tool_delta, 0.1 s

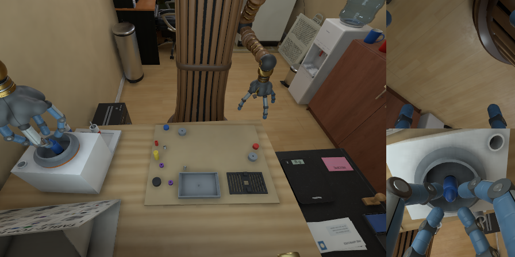R -445 464 347, 0 100 0, -56 0 83, 37, tips 0 -28 179, 28 0 179, 0 29 180, -28 0 179. L 422 740 841, 11 99 0, -97 10 -22, 195, tips 0 110 179, 110 0 179, 0 -110 179, -110 0 179. Base. Camera 1492, 3 76 65, 100 -4 0

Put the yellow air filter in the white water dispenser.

R487496478500500493501t500499500i500500500m500500500r500500500 L500500500 B500500500
